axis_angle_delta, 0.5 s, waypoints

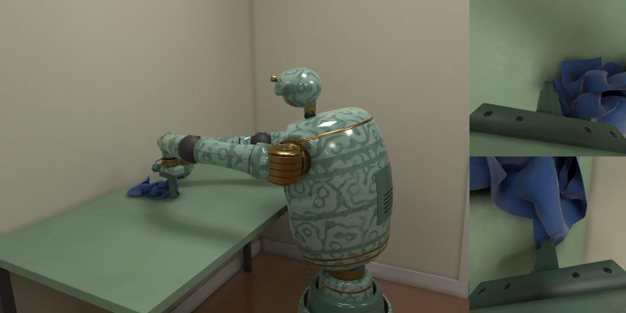R 796 -35 16, 58 14 -80, 77 21 60, 0. L 661 95 14, 0 0 -100, 97 -24 0, 0. Base. Camera -395 1278 548, 53 -82 -24, -85 -53 -5

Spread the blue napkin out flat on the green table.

right position: -0.7 -0.4 -0.3; rotation: -0.17 0.75 -0.64 0.8
left position: -0.4 0.3 -0.1; rotation: -0.09 0.26 0.96 0.2; gripper: 0.0
base: 0.0 0.0 0.0
